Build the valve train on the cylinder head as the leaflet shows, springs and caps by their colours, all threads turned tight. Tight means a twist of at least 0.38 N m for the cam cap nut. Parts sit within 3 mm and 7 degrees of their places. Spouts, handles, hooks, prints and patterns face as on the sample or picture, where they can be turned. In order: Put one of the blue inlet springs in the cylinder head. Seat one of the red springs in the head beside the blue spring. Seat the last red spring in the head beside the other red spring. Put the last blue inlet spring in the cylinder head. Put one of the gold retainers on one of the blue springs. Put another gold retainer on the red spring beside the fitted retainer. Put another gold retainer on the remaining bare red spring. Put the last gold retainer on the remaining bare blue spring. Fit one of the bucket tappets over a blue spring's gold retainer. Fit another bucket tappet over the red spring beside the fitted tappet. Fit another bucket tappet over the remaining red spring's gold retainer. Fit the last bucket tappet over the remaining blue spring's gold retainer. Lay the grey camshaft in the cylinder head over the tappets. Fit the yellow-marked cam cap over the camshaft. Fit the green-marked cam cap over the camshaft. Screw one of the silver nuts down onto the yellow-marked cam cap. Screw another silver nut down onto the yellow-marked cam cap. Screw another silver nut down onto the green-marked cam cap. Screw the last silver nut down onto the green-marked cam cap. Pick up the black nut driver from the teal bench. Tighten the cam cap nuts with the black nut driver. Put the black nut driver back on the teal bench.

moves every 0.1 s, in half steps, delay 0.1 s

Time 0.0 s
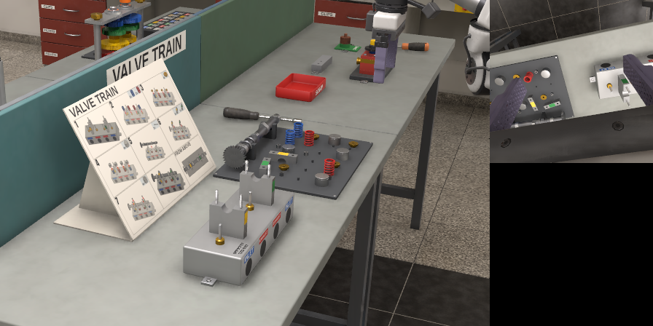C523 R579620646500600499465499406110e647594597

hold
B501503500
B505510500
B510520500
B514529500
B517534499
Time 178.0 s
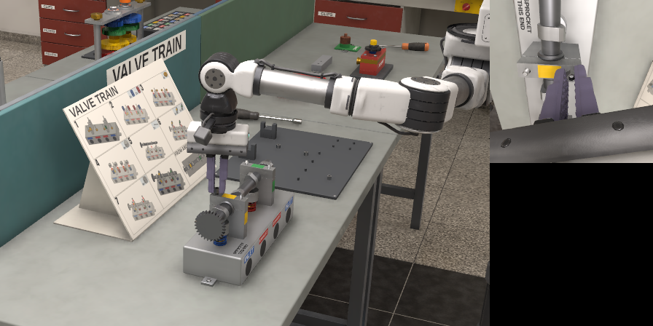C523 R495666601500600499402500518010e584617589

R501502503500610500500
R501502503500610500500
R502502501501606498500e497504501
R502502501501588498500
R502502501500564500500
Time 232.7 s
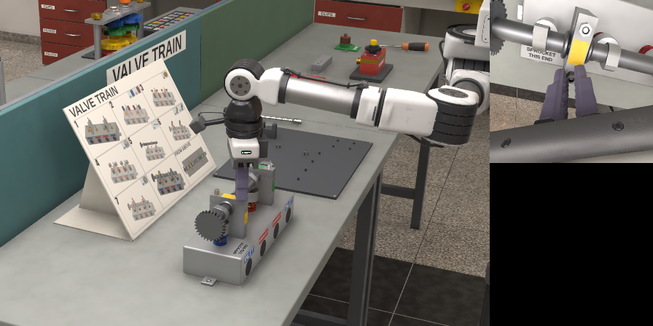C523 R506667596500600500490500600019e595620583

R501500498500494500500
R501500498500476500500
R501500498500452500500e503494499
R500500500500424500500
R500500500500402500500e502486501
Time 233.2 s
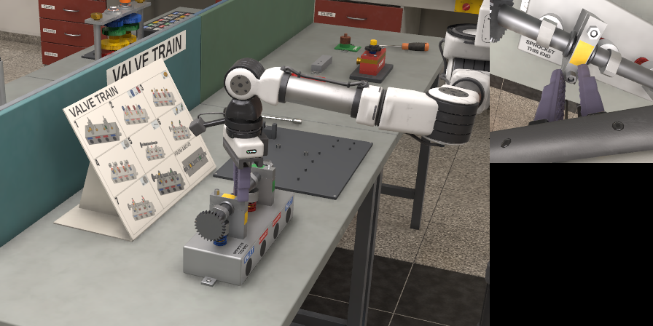C523 R507667596500600500459500591017e595619583

R500500500501390498500
R500500500499386497500
R502500501501386498500e500492500
R502500501500388500500
R501500498500388500500e500490500
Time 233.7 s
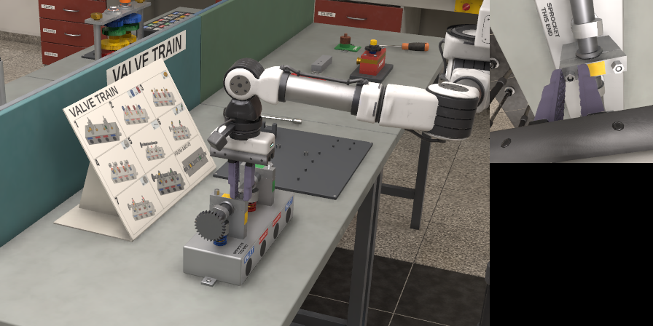C523 R507667596500600500401500516017e596617583

R499500502500388500500
R500500500501386498500e499488502
R500500500501386498500
R501500498499386497500e498484503
R499500502498388499500
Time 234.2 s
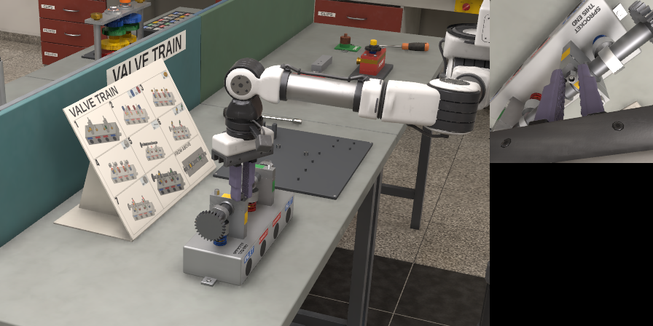C523 R507667596500600500427500432017e596615583

R500500500500388500500e502488501
R500500500500388500500
R501500498501386498500e501484503
R500500500501386498500
R500500500500388500500e501482503
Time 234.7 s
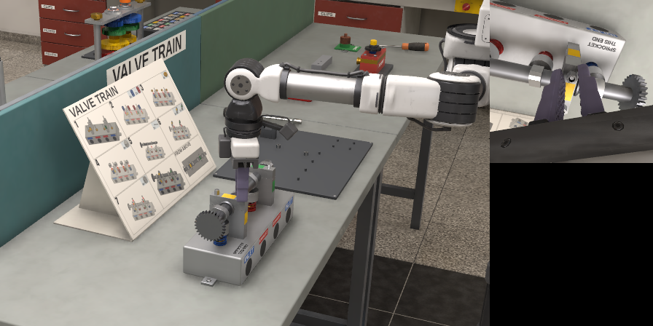C523 R507667596500600500519500402017e596612584

R500500500500388500500
R500500500500388500500e502480504
R500500500501386498500
R500500500501386498500e500482504
R500500500500388500500
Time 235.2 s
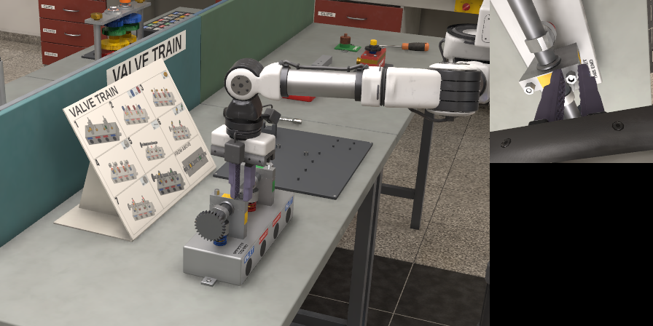C523 R507667596500600500593500463017e596608584

R500500500500388500500e501478506
R500500500501390498500
R500500500501408498500
R500500500500434500500
R500500500500464500500
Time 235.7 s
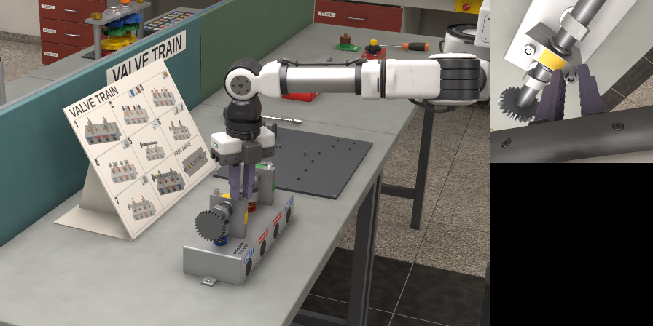C523 R506667596500600500586500550017e596604586

hold
hold
R500500500500500500484
hold
hold
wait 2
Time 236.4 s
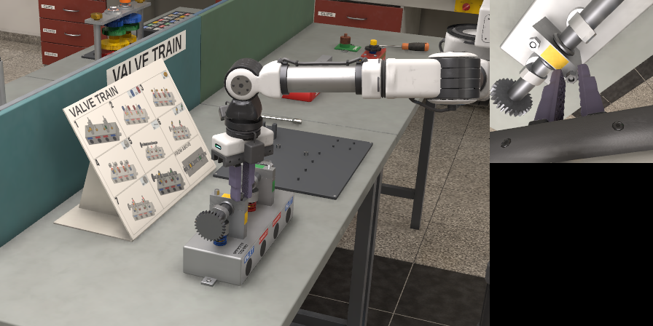C523 R506667596500600500581500559010e596603586

hold
R502500501500504500500
R502500501500524500500e502496501
R500500500500548500500
R500500500500576500500
